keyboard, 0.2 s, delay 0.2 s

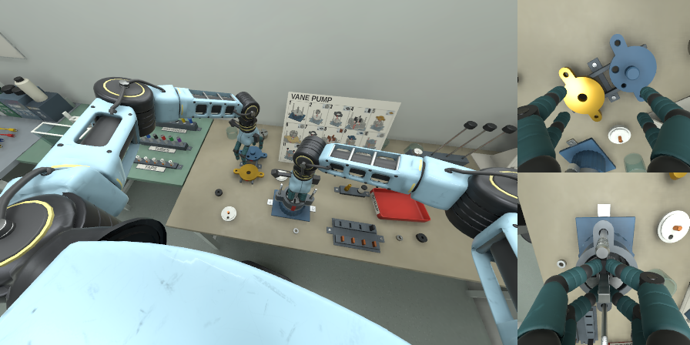R 129 553 269, 1 100 -1, 17 1 99, 0, tips 19 -8 130, 19 8 131, -19 5 130, -19 -5 130. L -39 562 469, 0 100 0, 63 0 77, 88, tips 19 52 131, 19 -52 131, -19 -53 131, -19 53 131. Base. Head 21 57. Camera 1443, 0 84 55, 100 0 0

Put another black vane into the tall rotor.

R> z10 thumb 0 -6 0 index 0 5 0 middle 0 5 1 ring 0 -6 1 L> x1
